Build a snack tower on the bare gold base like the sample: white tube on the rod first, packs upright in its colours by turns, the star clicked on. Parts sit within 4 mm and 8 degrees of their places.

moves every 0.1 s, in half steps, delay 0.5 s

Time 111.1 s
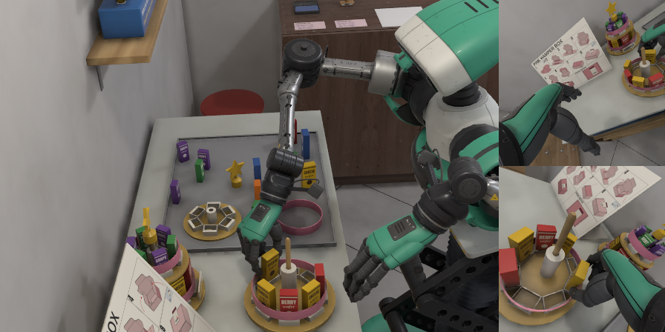C535 R494736499507599487427497432018t520526625i519572625m506544574r490540566l479539559e522671604 L543687434500600500599500514096t515512623i521394624m504394625r487393622l472396602e640677418

Rt501500500i500499500
Rt500499500i500501500
Rt500499500i500502500
hold
hold
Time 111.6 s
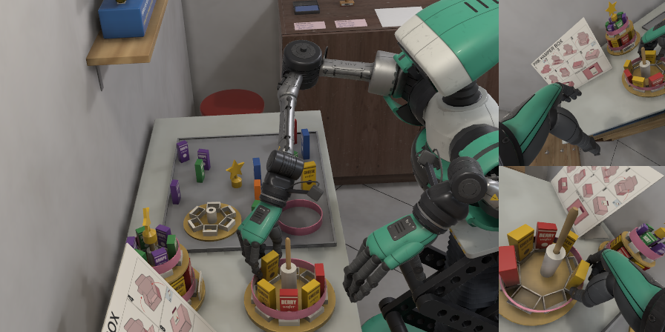C535 R494737499507599487427497432018t520526625i519572625m506544574r490540566l479539559e522672604 L543687434500600500599500514096t515512623i521394624m504394625r487393622l472396602e640677418

R500498500i500499500
Ri500498500
R500496500t498496500i498498500
R500494500
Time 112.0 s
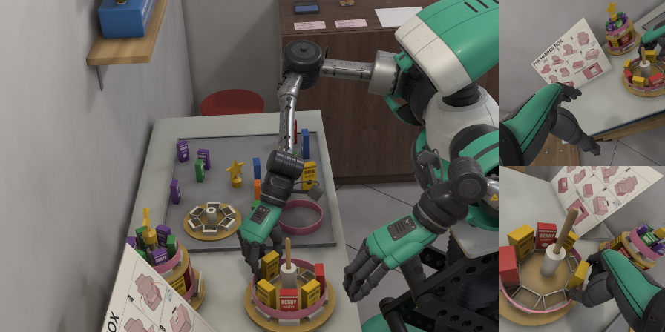C535 R494737499507599487427497432020t520524625i519574626m506544574r490540566l479539559e522672604 L543687434500600500599500514096t515512623i521394624m504394625r487393622l472396602e640677418

R500480500
R499456502t498498500
R497424503500498500500e508462507
R495398509502494501500t497498500
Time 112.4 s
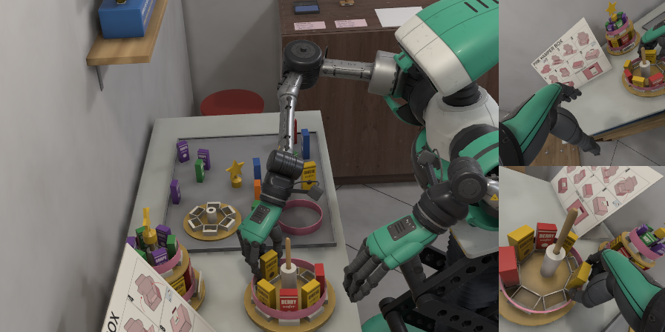C535 R493737499507599487427497432020t520523625i519574626m506544574r490540566l479539559e522672604 L543687434500600500599500514096t515512623i521394624m504394625r487393622l472396602e640677418

R490400526503482503500t496497500
R484424551505464504500t496497500
R476452570505452506500t495496500
R475470578505446506500
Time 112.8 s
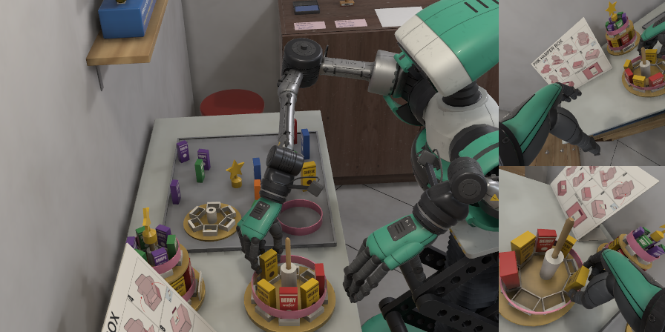C535 R494733499507599487427497432022t520521625i517572626m506544574r490540566l479539559e522670605 L543687434500600500599500514096t515512623i521394624m504394625r487393622l472396602e640677418

R482482576505446506500t498499500
R487490574506446508500t500501500i499501500
R491494573503444509500
R493496573503444509500t500501500i499501500e512520533
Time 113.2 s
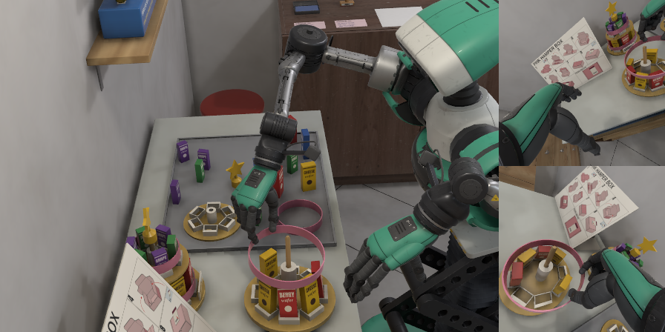C535 R492714503507599490437497423021t521522624i517572626m506544574r490540566l479539559e524664610 L543687434500600500599500514096t515512623i521394624m504394625r487393622l472396602e640677418

R498498573501446509500t499501500i499501500
R502500572501446509500
R507504571501446509500
R510506573501446509500
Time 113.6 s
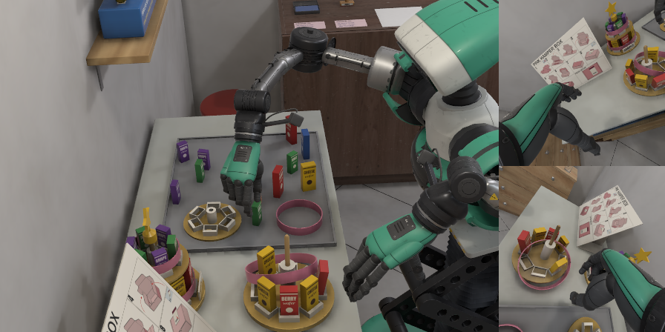C535 R488709520504600496470497405025t516518625i517573626m506544574r490540566l479539559e527670621 L543687434500600500599500514096t515512623i521394624m504394625r487393622l472396602e640677418

R515508572499446508500
R519508571498446508500e514510523
R522510570498444508500e519508527
R526512571498444508500e517508524
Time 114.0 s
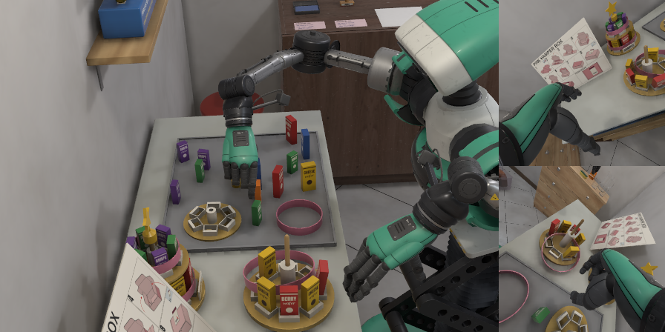C535 R487709535498600497509497400024t515520625i515574625m506544574r490540566l479539559e529675628 L543687434500600500599500514096t515512623i521394624m504394625r487393622l472396602e640677418

R530516570496446507500
R534520570496446507500
R537524568496446507500
R539528567494446505500
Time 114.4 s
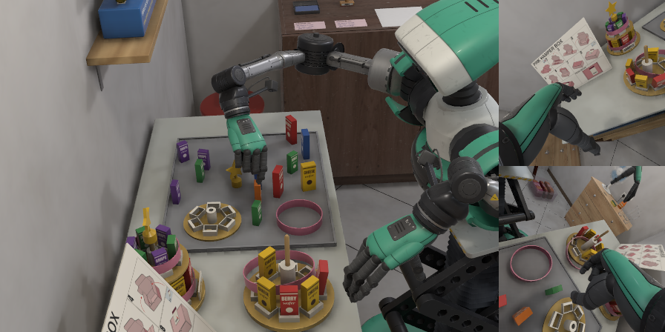C535 R490710550493600494546498411024t515520625i515574625m506544574r490540566l479539559e532678634 L543687434500600500599500514096t515512623i521394624m504394625r487393622l472396602e640677418

R536534558495454503500
R526540542497468503500
R515534524499482502500
R508518509
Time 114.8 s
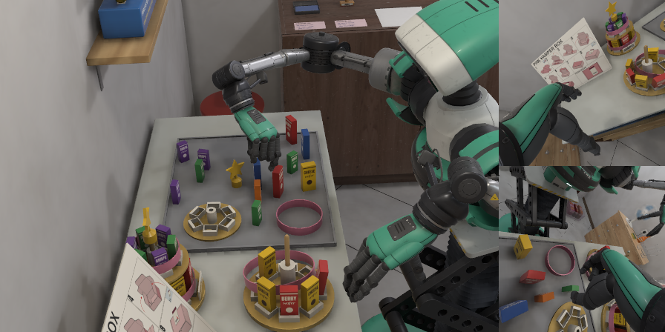C535 R495713564490599487577499436024t515520625i515574625m506544574r490540566l479539559e537681640 L543687434500600500599500514096t515512623i521394624m504394625r487393622l472396602e640677418

hold
hold
hold
R501480492501508496500t500506500i500494500e495488496
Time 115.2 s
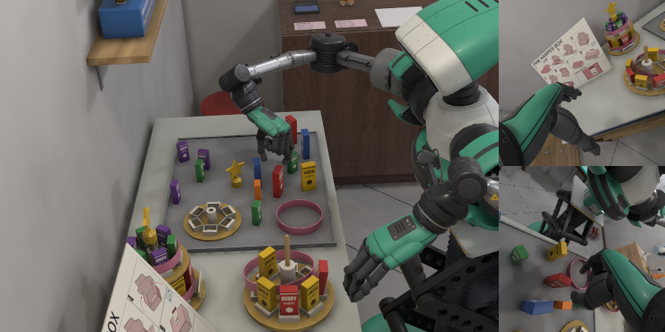C535 R502720576492598479593500463024t515520625i515574625m506544574r490540566l479539559e542684646 L543687434500600500599500514096t515512623i521394624m504394625r487393622l472396602e640677418

R500464479504518495500t500512500i500489500e492482493
R501464463505532491500t500506500i500493500
R501478450505544485500t500506499i500494499m500500499r500500499l500500499
R501488444504550482500t500501500i500497500m499500500l499500500
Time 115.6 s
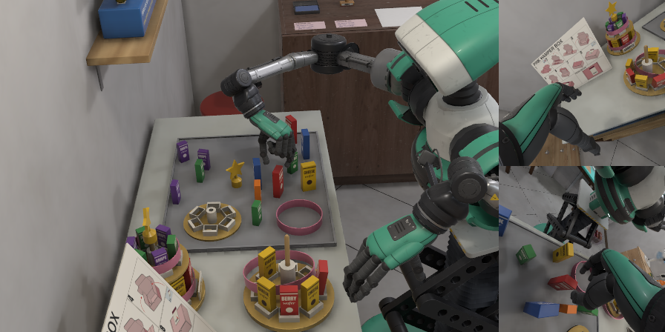C535 R503723577493598479594500466024t515520625i515574625m506544574r490540566l479539559e543685646 L543687434500600500599500514096t515512623i521394624m504394625r487393622l472396602e640677418

R502494442504552482500t500501500i500498500
R504498442501552484500t501506498i501494498m500500499r500500499l500500499
R504500442499552483500t500503500i500498500m501500500r500500501l501500500e503498503
R503504444497552482500t500504499i500496499r499500500e503498503
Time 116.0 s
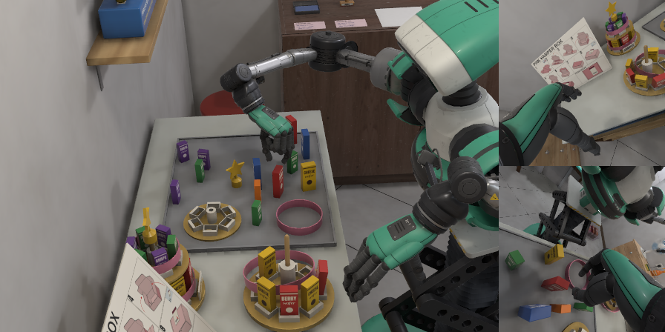C535 R503717573494598483589498455011t515528625i515565626m506544574r490540566l479539559e542682645 L543687434500600500599500514096t515512623i521394624m504394625r487393622l472396602e640677418

R503506444495552484500t500507498i501493498m500500497r500500498l500501498e506502506
R502510446492550485500t500498500i500501500m499500500r500500501l500500501e511506512
R502510446492550485500t500502500i500498500r501500500l501500500
R504514447490550484500t500496502i499505502m500500502r500500502l500500502
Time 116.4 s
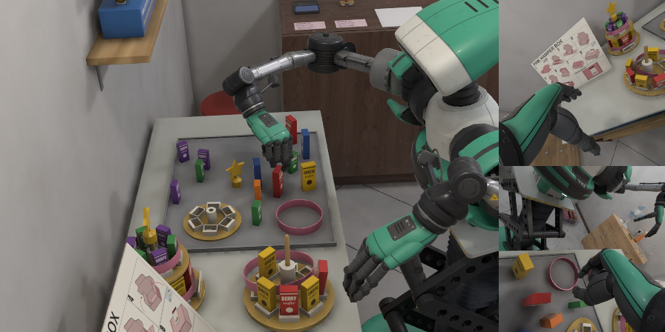C535 R504716561501599486566489426007t515531624i516562625m506544574r490540565l478539559e540683643 L543687434500600500599500514096t515512623i521394624m504394625r487393622l472396602e640677418

R505516445490550486500t500501500i500499500r499500500l500501500
R505522445489550488500t499497501i499503501l500500501
R504524447487550489500
R504530447484550491500t500498501e503494503
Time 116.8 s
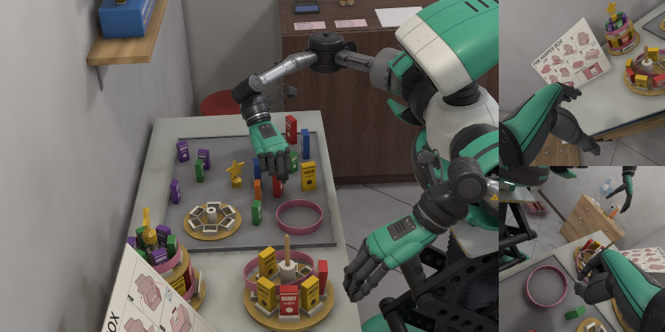C535 R505717549508598482533480408000t516537622i517556623m506544572r490540565l479539558e541683644 L543687434500600500599500514096t515512623i521394624m504394625r487393622l472396602e640677418

R506532447485548493500i500501500r501500500
R506534454487542496500
R506536462489534496500
R508538469489528496500
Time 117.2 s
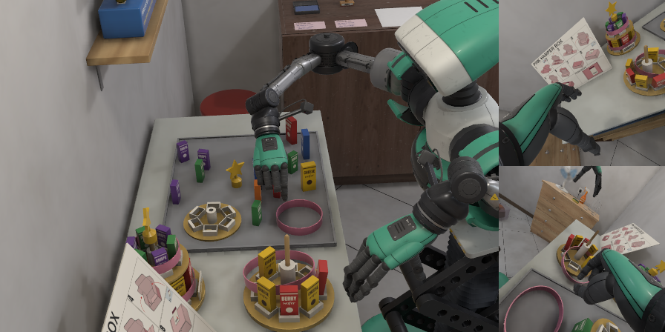C535 R506720537511596473496473404002t515534624i516559625m506544574r490540566l479540559e542684645 L543687434500600500599500514096t515512623i521394624m504394625r487393622l472396602e640677418

R506542475490522499500e496550492
R504550482492518499500
R501538490
R499518496
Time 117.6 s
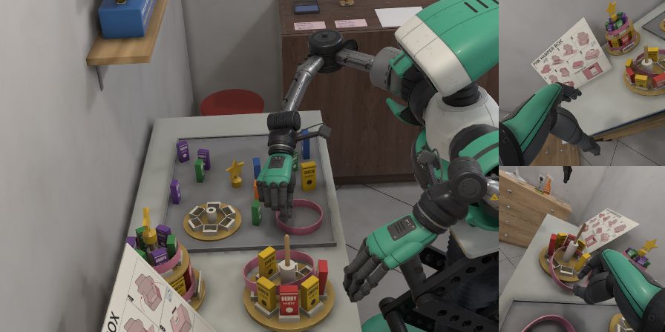C535 R506727526506592461463465414005t515532625i516561625m506544574r490540566l479539560e541682645 L543687434500600500599500514096t515512623i521394624m504394625r487393622l472396602e640677418

R498502499
hold
hold
R500504500
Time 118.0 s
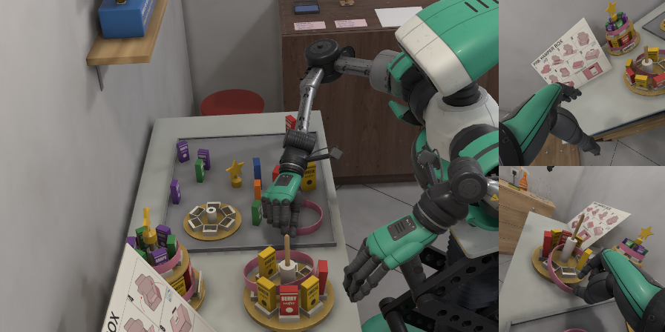C535 R507736520500589454449461424005t515532625i516561625m506544574r490540566l479539560e540690643 L543687434500600500599500514096t515512623i521394624m504394625r487393622l472396602e640677418

R501510498
R501516496
R504518495
R504520495
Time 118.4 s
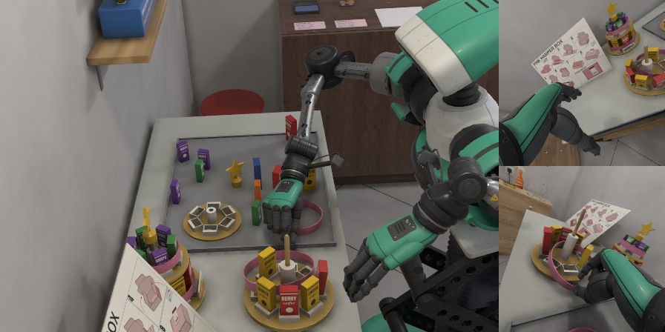C535 R507738520500589453448460425005t515532625i516561625m506544574r490540566l479539560e540693642 L543687434500600500599500514096t515512623i521394624m504394625r487393622l472396602e640677418

R502520494
R502516494
R501512496
R501508498
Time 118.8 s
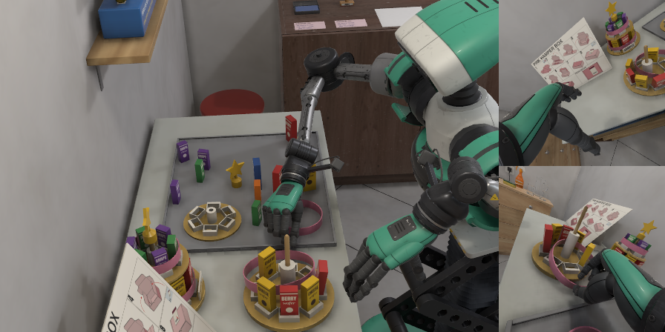C535 R507741519500589454448460425005t515532625i516561625m506544574r490540566l479539560e540694642 L543687434500600500599500514096t515512623i521394624m504394625r487393622l472396602e640677418

hold
hold
Rt500503500i500499500
Rt500506500i500496500
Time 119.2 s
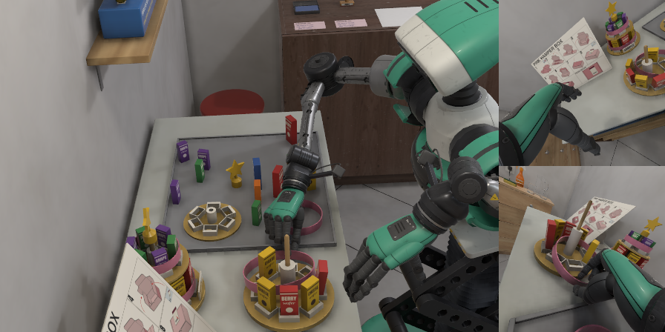C535 R507744518500589453448460425005t515532625i516561625m506544574r490540566l479539560e540697641 L543687434500600500599500514096t515512623i521394624m504394625r487393622l472396602e640677418

Rt500506500
Rt500506499i501495500
Rt500506499i501495500
Rt500505500i501495500
Ri501495500
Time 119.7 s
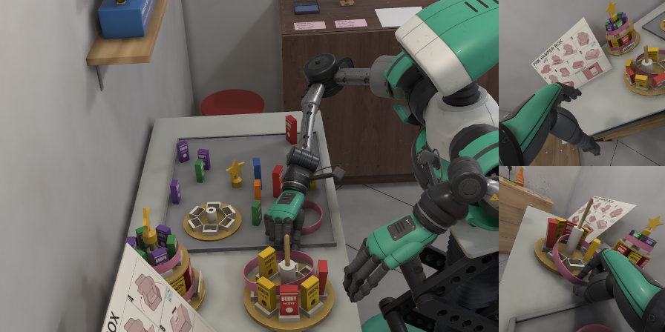C535 R507745518500589454448460425003t515534625i516560625m506544574r490540566l479539560e540698640 L543687434500600500599500514096t515512623i521394624m504394625r487393622l472396602e640677418

Rt500503498i500495498l500500499
Rt501509496i501490496m500500497r500500497l500500497
Rt501514494i502487494l501500497
Rm500500497r500500497
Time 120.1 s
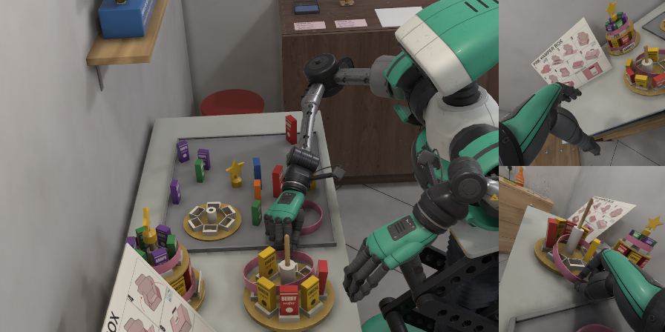C535 R507745518500589454448460425000t515540624i516555626m506544574r490540566l479539560e540698640 L543687434500600500599500514096t515512623i521394624m504394625r487393622l472396602e640677418

Rt502514495i503487495m500500497r500500497l501501497
R501494503i502487495m500500497
R501484504m500500497r500500497
R501470504m500500497r499500497l500500498
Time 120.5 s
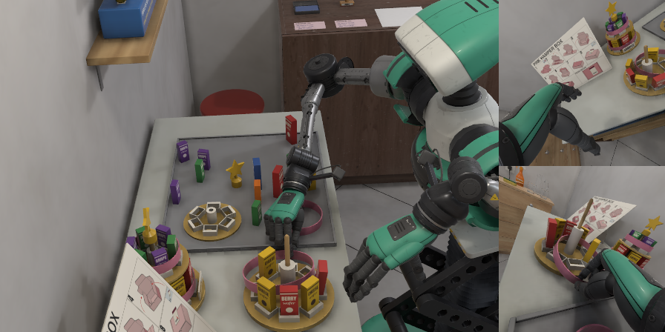C535 R507745518500589454448460425000t515541624i516553625m506544573r491540564l479539558e540698640 L543687434500600500599500514096t515512623i521394624m504394625r487393622l472396602e640677418

R501456504
R501440503m500500497r500501497l500500498
R500430500
R501426496502500501500m500500497l500501498e492456498
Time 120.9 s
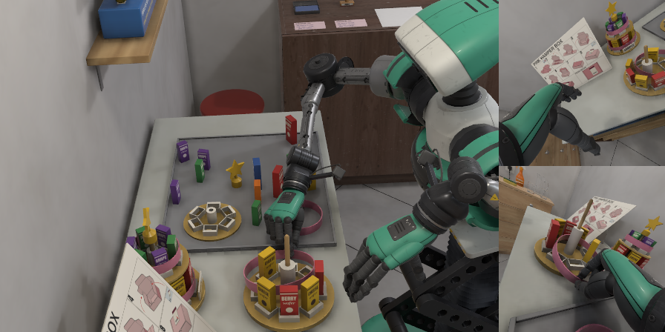C535 R508745518500589454448460425000t515542624i517553625m506544569r491540561l479540555e540698640 L543687434500600500599500514096t515512623i521394624m504394625r487393622l472396602e640677418

R501428490506498502500e486452491
R505432477513494506500m500501498r499501499
R508440461520492509500
R509452452526490510500
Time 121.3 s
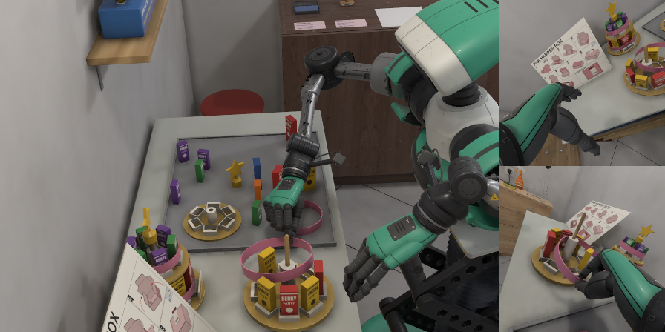C535 R508734519499589454448460425000t515542624i516553625m506544565r490540558l479540553e540693642 L543687434500600500599500514096t515512623i521394624m504394625r487393622l472396602e640677418

R509466452525490512500r500502499l500501500
R510482461522492511500
R509492473517494507500
R504498487509498505500
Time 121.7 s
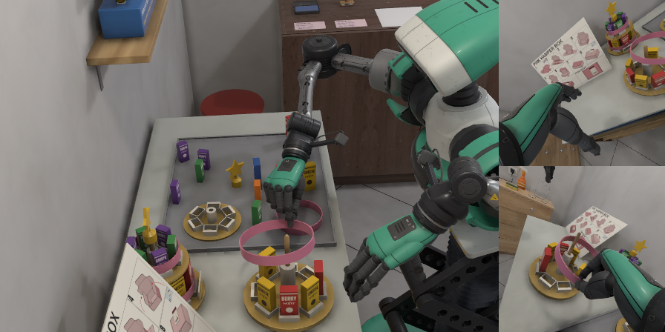C535 R508720516498591459451464421000t515542624i516553625m506545563r490541556l478541551e537684640 L543687434500600500599500514096t515512623i521394624m504394625r487393622l472396602e640677418

R502498494
hold
R500498500500500500500
hold
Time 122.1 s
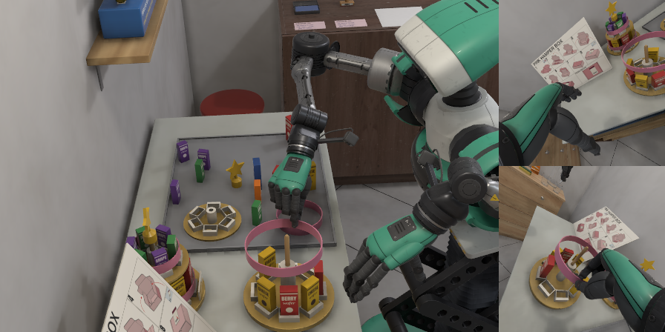C535 R511714507493597475458475413000t515542624i516553625m506545563r490543556l478542551e529675627 L543687434500600500599500514096t515512623i521394624m504394625r487393622l472396602e640677418

R500500500
R504510499
R507522498
R507532498
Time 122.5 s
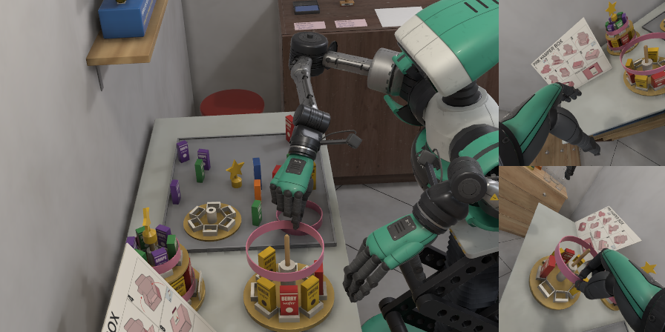C535 R511714506492597478459476412000t515542624i516553625m506545563r490543556l478542551e527674624 L543687434500600500599500514096t515512623i521394624m504394625r487393622l472396602e640677418

R504532499e499510497
R502526501
R500518500
R500514500
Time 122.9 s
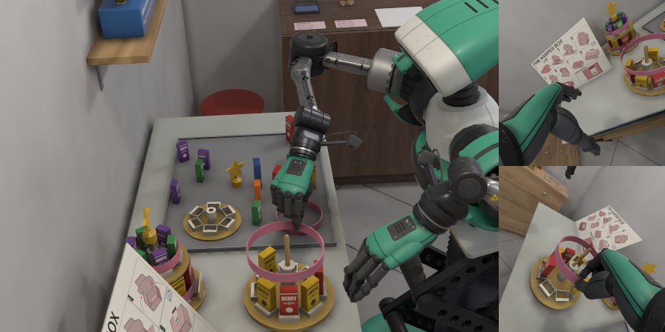C535 R511715506492597478459476412000t515542624i516553625m506545563r490543556l478542551e527674624 L543687434500600500599500514096t515512623i521394624m504394625r487393622l472396602e640677418

R500508500
R500508500
R500510500
R500508500
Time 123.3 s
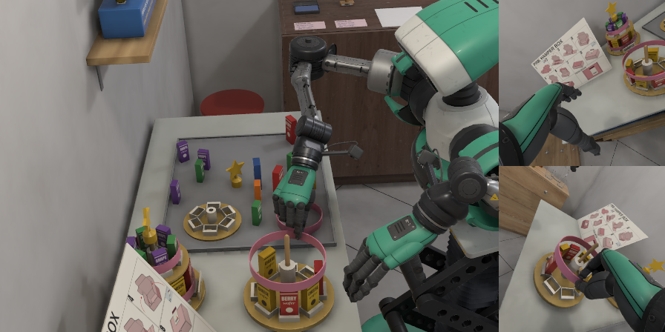C535 R512721506492597478459476412000t515542624i516553625m506545563r490543556l478542551e527677624 L543687434500600500599500514096t515512623i521394624m504394625r487393622l472396602e640677418

hold
hold
hold
R502510501
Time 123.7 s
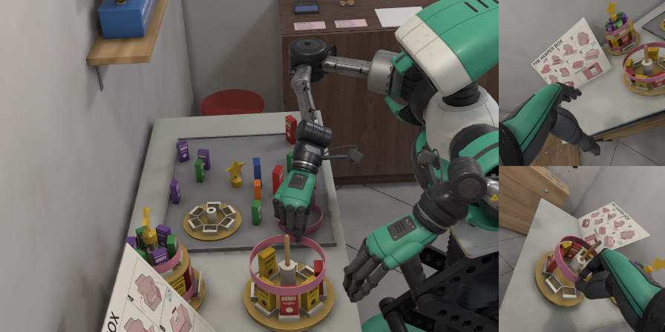C535 R512724506492597478459476412000t515542624i516553625m506545563r490543556l478542551e527678624 L543687434500600500599500514096t515512623i521394624m504394625r487393622l472396602e640677418

R502522501
R500534500
R499538502
R500540500
R500536500
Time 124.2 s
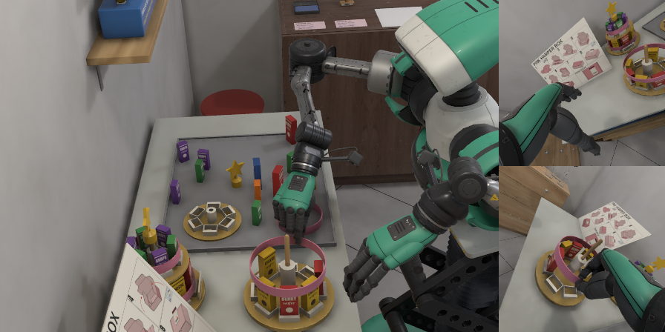C535 R512725506492597478459476412000t515542624i516553625m506545563r490543556l478542551e527679624 L543687434500600500599500514096t515512623i521394624m504394625r487393622l472396602e640677418

R502530501
R502524501e500506500
R500516500e499500497
R500510500e500504500
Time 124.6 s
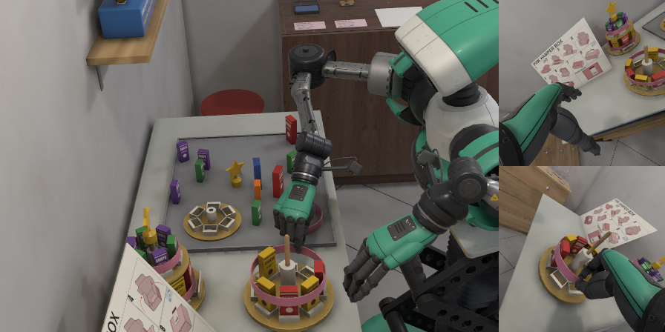C535 R512732506492597478459477412000t515542624i516553625m506545563r490543556l478542551e527682623 L543687434500600500599500514096t515512623i521394624m504394625r487393622l472396602e640677418

R499506502
hold
hold
hold
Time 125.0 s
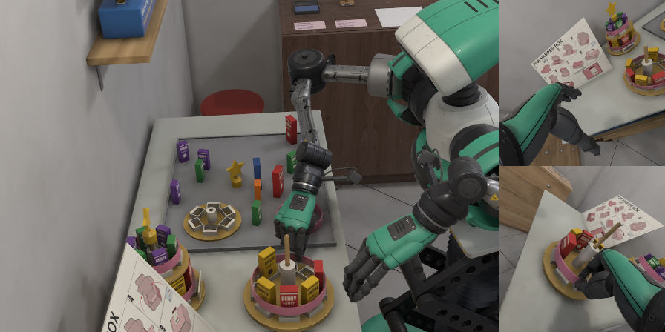C535 R512738506492597478459477412000t515542624i516553625m506545563r490543556l478542551e527686623 L543687434500600500599500514096t515512623i521394624m504394625r487393622l472396602e640677418

Rt501506498i501493498
Rt499500500i500499500
Rt500499500i500501500
Rt500499500i500501500
Rt501498499i500502499
Rt501498500i500503500
Rt500490500i499509499m500499504r500498504l501498502
Rt500489501i499510500l500499502
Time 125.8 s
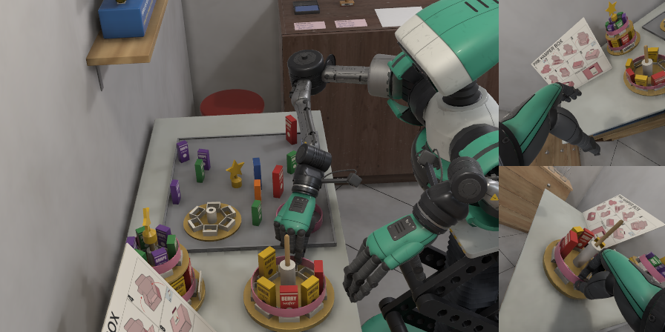C535 R512739506492597478459476412000t515541624i516554626m506545563r490543556l478542551e527687623 L543687434500600500599500514096t515512623i521394624m504394625r487393622l472396602e640677418

Rm500499508r500498507l501498506
Rm500500505r500500504l500500504
Rm500501504r500500504l500499502
Rm500500502l500500502
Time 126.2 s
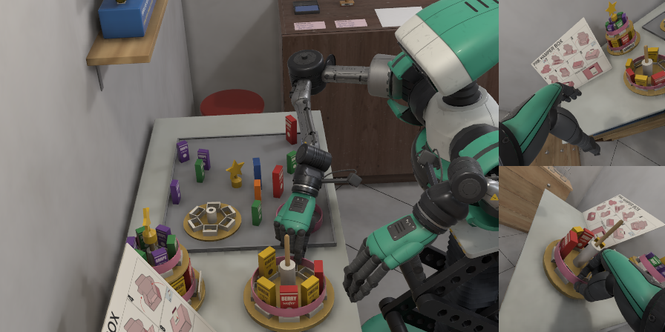C535 R512739506492597478459476412000t515538624i516557625m506545563r490543556l478542551e527687623 L543687434500600500599500514096t515512623i521394624m504394625r487393622l472396602e640677418

Rm500500502r500500502
Rm500500502r500500502
R501498498m500500502l500500502
Rr500499501
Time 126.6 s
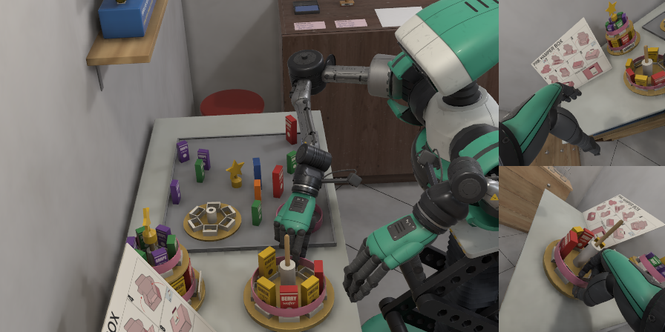C535 R512739506492597478459476412011t515528625i515566625m507544570r490541563l478540556e527687623 L543687434500600500599500514096t515512623i521394624m504394625r487393622l472396602e640677418

R498498499m500500501
R498496499l501499500
R500492500
R500484500
R500470500
R500452500500498500500
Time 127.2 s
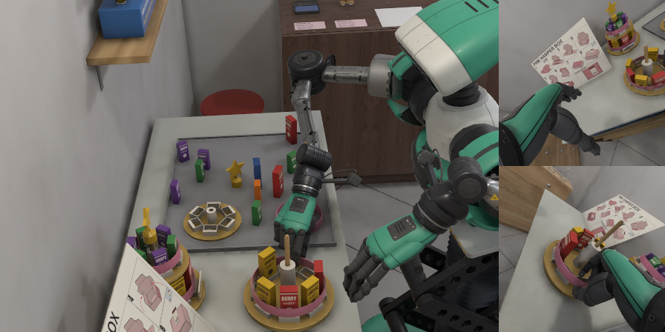C535 R512739506492597478459476412012t515528625i515566625m507544573r490541566l478540559e527687623 L543687434500600500599500514096t515512623i521394624m504394625r487393622l472396602e640677418

R499438516502490501500
R495430541506474502500
R492436558508462502500
R491450568508454502500
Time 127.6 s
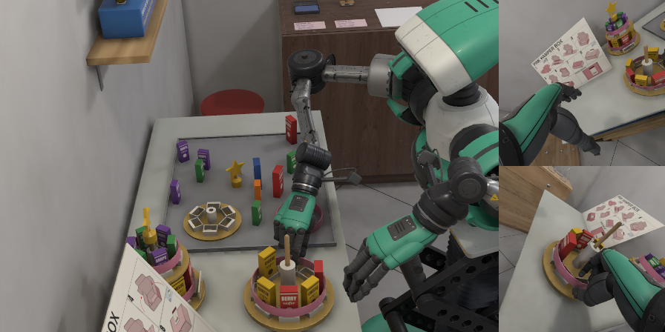C535 R511738506492597478459476412012t515528625i515566625m507544574r490540566l479539559e527686623 L543687434500600500599500514096t515512623i521394624m504394625r487393622l472396602e640677418

R490464572507452504500
R491474575506450506500
R491482575508450507500
R491486575508450507500
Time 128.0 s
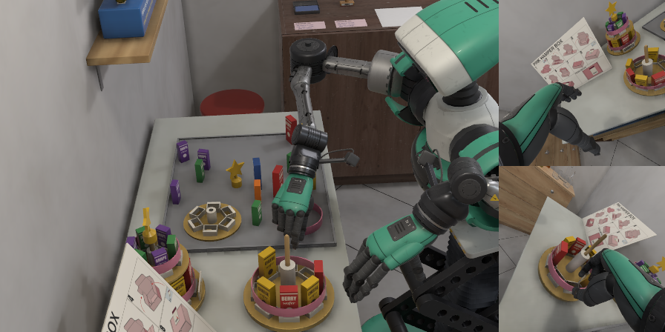C535 R511726510493598479467478408012t515528625i515566625m507544574r490540566l479539559e528678627 L543687434500600500599500514096t515512623i521394624m504394625r487393622l472396602e640677418

R493490575506448506500
R493494575505448506500e512508514
R490496577506450508500
R490496577505450510500
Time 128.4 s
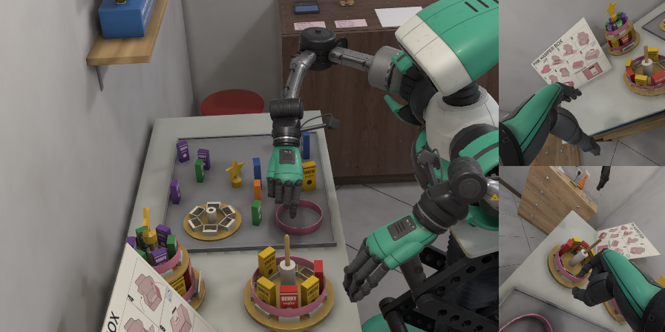C535 R509717524495598482499482402012t515528625i515566625m507544574r490540566l479539559e535677637 L543687434500600500599500514096t515512623i521394624m504394625r487393622l472396602e640677418

R492500577504450508500
R490504577504450508500
R490508577503450509500
R490510577501450509500e508500509
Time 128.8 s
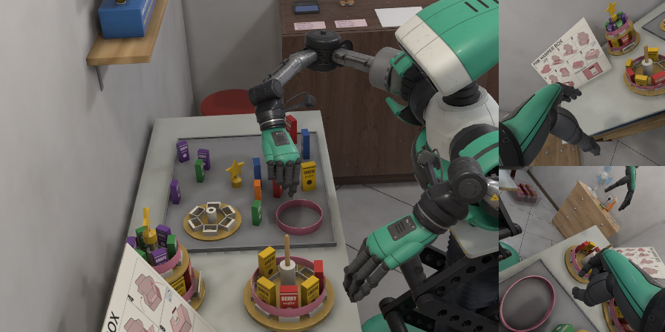C535 R508715540495599484535487407012t515528625i515566625m507544574r490540566l479539559e538680641 L543687434500600500599500514096t515512623i521394624m504394625r487393622l472396602e640677418

R492514577501450509500e506498506
R493520575501450509500e506502506
R495528563499458508500
R494538544501472504500
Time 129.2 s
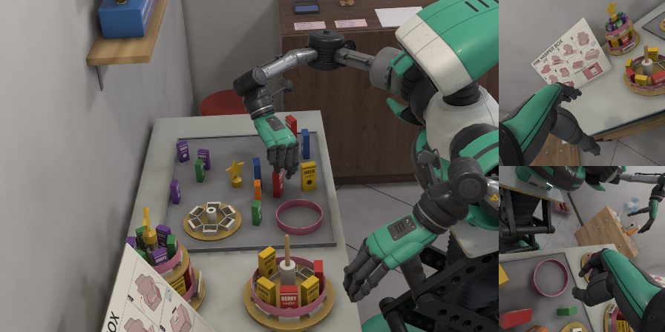C535 R506714555494599484566492425012t515528625i515566625m507544574r490540566l479539559e540681644 L543687434500600500599500514096t515512623i521394624m504394625r487393622l472396602e640677418

R497534524501484503500
hold
hold
R502500501
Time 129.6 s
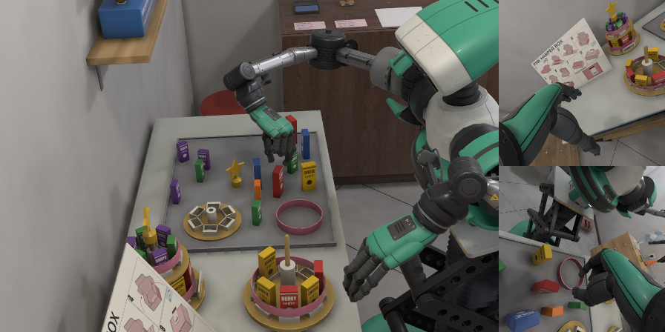C535 R504716571492598481588498453012t515528625i515566625m507544574r490540566l479539559e542681645 L543687434500600500599500514096t515512623i521394624m504394625r487393622l472396602e640677418

hold
R500504500
R500510500
R500516500
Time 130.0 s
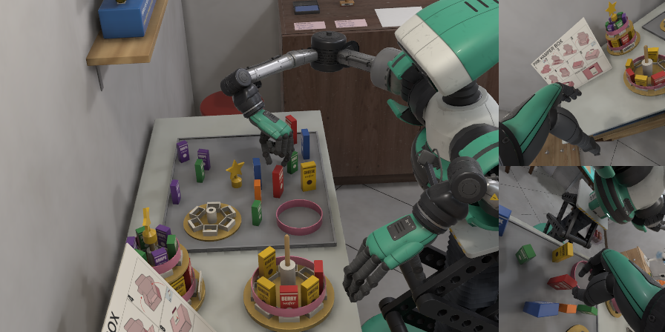C535 R503722577492598479594500466012t515528625i515566625m507544574r490540566l479539559e543683646 L543687434500600500599500514096t515512623i521394624m504394625r487393622l472396602e640677418

R500520500
R500522500
R500522500
R502520501
